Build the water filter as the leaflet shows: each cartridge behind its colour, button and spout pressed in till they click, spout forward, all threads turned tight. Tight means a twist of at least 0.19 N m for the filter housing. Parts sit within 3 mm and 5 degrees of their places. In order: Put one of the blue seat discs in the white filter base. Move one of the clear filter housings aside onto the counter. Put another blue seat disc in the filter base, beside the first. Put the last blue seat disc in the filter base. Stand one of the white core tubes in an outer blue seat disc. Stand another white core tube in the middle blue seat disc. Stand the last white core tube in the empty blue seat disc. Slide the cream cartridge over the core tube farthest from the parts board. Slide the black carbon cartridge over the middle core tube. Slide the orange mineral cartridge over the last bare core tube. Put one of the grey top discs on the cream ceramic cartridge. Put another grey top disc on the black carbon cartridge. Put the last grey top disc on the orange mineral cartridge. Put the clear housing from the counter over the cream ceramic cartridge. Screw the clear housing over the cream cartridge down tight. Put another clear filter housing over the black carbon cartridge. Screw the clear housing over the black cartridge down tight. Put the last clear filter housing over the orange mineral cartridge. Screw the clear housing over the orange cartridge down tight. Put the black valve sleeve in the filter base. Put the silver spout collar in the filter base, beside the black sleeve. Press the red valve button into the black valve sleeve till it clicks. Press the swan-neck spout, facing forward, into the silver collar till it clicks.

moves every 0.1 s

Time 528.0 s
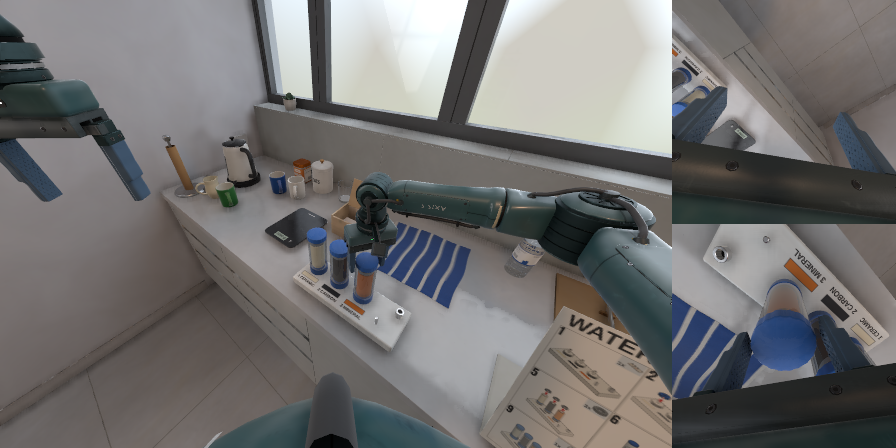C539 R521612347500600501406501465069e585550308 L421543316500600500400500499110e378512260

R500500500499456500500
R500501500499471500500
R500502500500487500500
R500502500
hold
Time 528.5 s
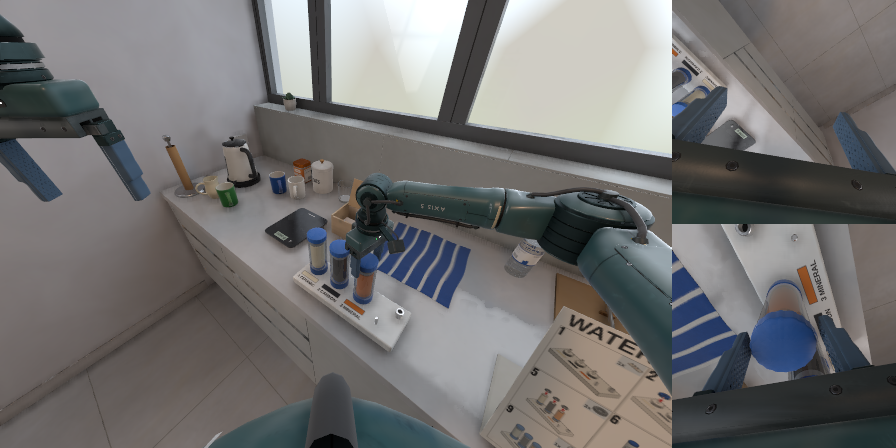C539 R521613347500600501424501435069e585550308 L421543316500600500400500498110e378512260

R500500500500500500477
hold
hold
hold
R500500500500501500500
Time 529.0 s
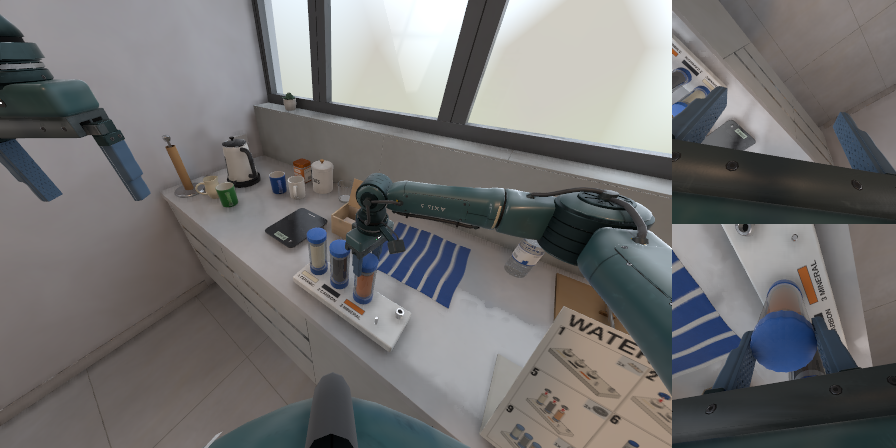C539 R521613347500600501424501435056e585550308 L421543316500600500400500498110e378512260

R500500500500509500500
R500500500500523500500
R500500500500538500500
R500500500500550500500
R500500500501556500500
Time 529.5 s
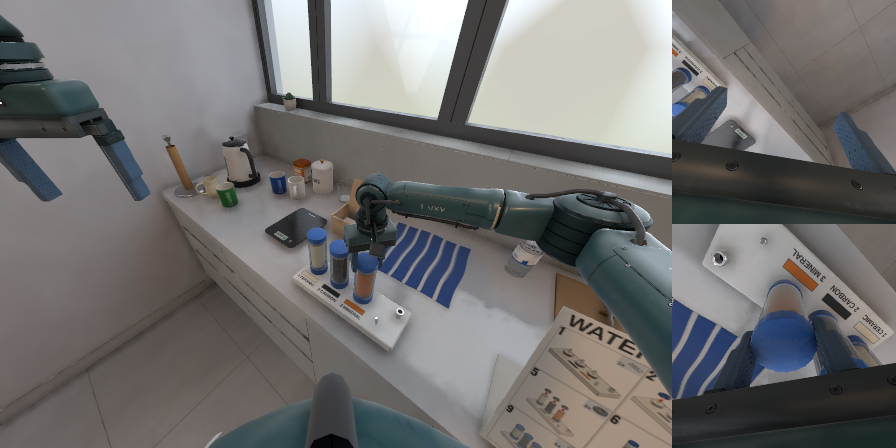C539 R521613347500600500401500489055e585550308 L421543316500600500400500498110e378512260

R500500500501557500500
R500500500501558500500
R500500500501559500500
R500499500501559500500
R500499500501558500500e500499500
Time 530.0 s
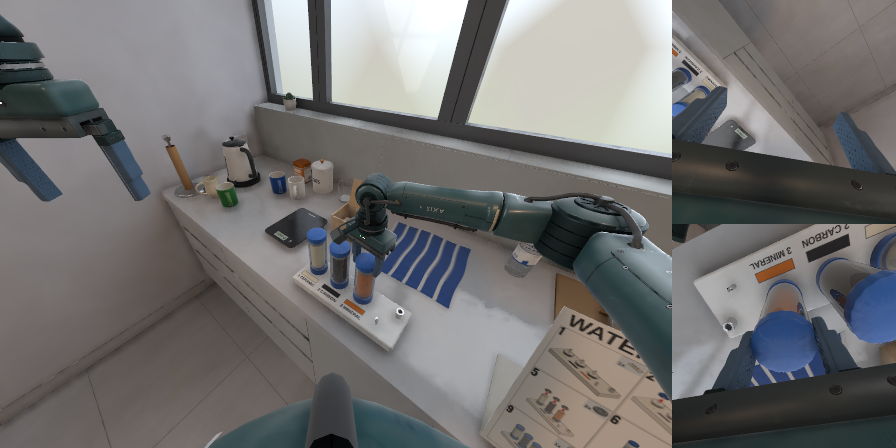C539 R521613347501600500440500580055e585552308 L421543316500600500400500499110e378512260

R500499500501558500500
R500499500501558500500
R500499500501558500500
R500499500502558500500
R500499500502558499500
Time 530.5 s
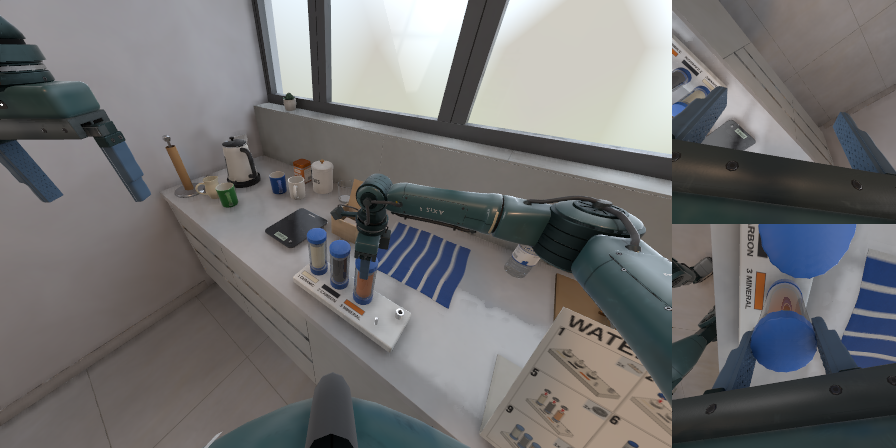C539 R521613347500600499538501592055e585553308 L421543316500600500400500498110e378512260

R500499500502559499500
R500499500502559499500
R500499500502558499500e501498500
R500498500501558499500
R500498500501559498500
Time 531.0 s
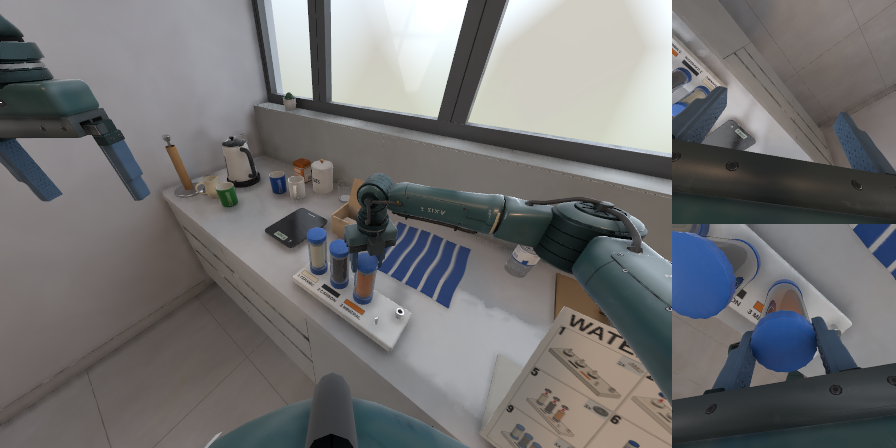C539 R521613347499600500599501513055e585553308 L421543316500600500400500498110e378512260

R500498500501558498500
R500498500501558498500
R500498499500559498500
R500498499500559499500
R500498499500558499500
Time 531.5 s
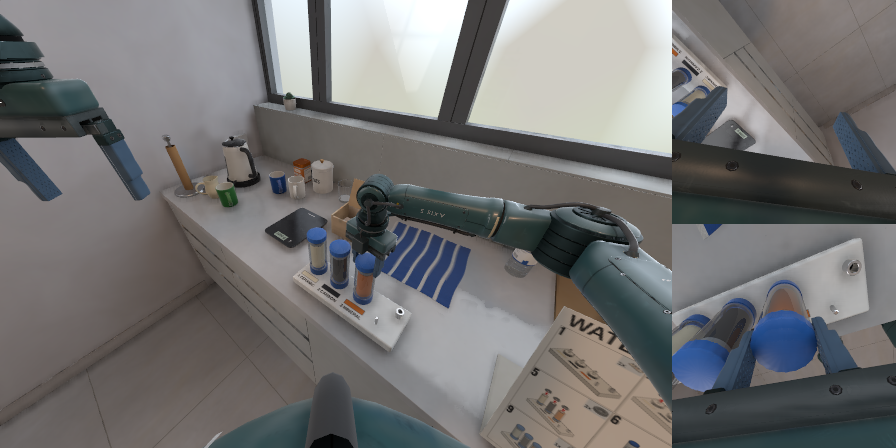C539 R521613347500600501561501421055e585556307 L421543316500600500400500499110e378512260

R500498499500558499500
R500498500500553500500
R500498500500544500500
R500498500500529500500
R500497500500513500500
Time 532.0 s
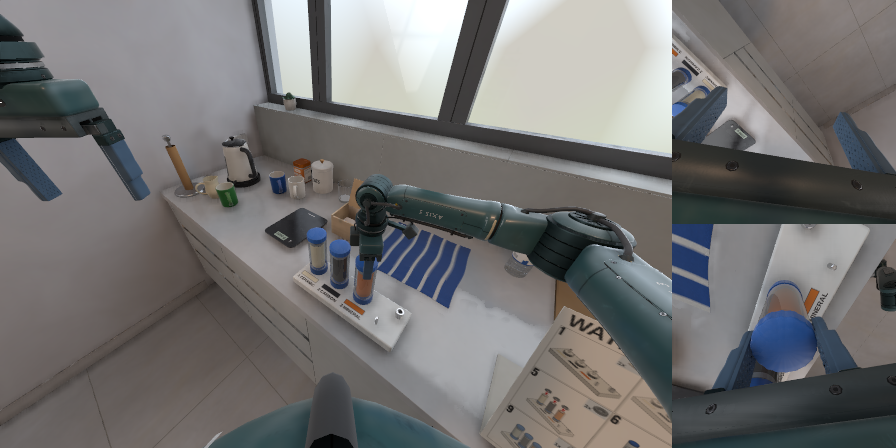C539 R521613347501600501491501400055e585557307 L421543316500600500400500499110e378512260

hold
hold
R500497500500500500513
hold
hold
hold
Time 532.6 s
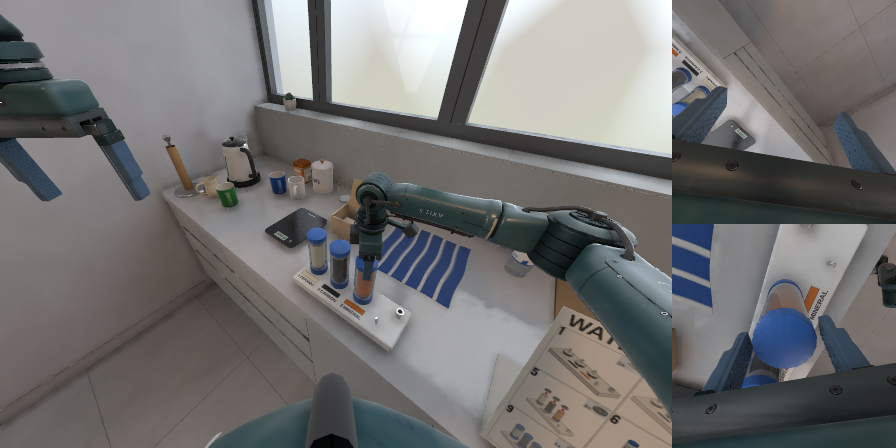C539 R521612347500600501490501401068e585557307 L421543316500600500400500498110e378512260

R500502499499497500500
R500502499499484500500
R500501499500470500500
R500500500500456500500
R500500500500447500500
